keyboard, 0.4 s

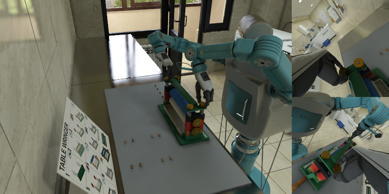R 106 501 1080, 0 100 -1, 44 -1 -90, 15, tips 15 26 124, 16 68 125, 6 44 74. L 240 501 805, 0 100 0, -44 0 90, 14, tips 15 -27 124, 16 -67 125, 6 -44 73. Base. Camera 713, -1 50 87, 100 2 0

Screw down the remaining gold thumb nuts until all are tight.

R> e32 x15 thumb 1 14 -4 index 3 -13 -4 middle 0 0 -4 L> s1 e32 x14 thumb 1 -13 -4 index 2 12 -4 middle 0 1 -2
